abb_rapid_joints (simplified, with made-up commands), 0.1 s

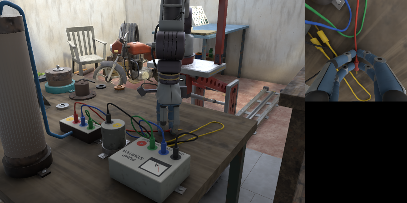R joints -30 49 91 -3 40 167, 820 304 19, 3 -2 -100, -71 -70 0, 0, tips 19 -7 147, 18 8 148, -18 12 146, -18 -11 146. Torso joints 421. Camera 1405 703 395, -73 -57 -38, -61 80 -1
MoveAbsJ [-30.0,48.7,90.9,-2.7,39.7,167.4], v10, fine, tool0;
g_MoveTo 0.0;
Set_thumb [18.6,-7.0,147.3];
Set_index [18.4,8.5,147.7];
Set_middle [-18.4,11.5,146.0];
Set_ring [-18.4,-10.6,145.9];
Set_torso [421.2];

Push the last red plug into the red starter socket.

MoveAbsJ [-30.0,45.4,93.5,-2.9,37.6,165.2], v150, fine, tool0;
Set_thumb [18.6,11.0,138.0];
Set_index [18.4,-18.5,133.4];
Set_middle [-18.4,-9.7,135.7];
Set_ring [-18.4,10.7,135.3];
